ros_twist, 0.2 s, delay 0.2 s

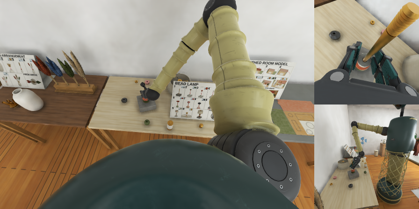R 724 -280 152, 70 -6 -71, -9 -100 0, 37. Base. Head -30 55. Camera 113 -37 918, 50 -29 -82, -50 -87 0

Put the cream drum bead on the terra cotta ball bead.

twist: {linear: {x: 0.000, y: 0.000, z: 0.000}, angular: {x: 0.00, y: 0.00, z: 0.00}}
gripper: {position: 0.068}
cmd_vel: {linear: {x: 0.000, y: 0.000}, angular: {z: 0.00}}
head: {pan: 0.00, tilt: 0.00}
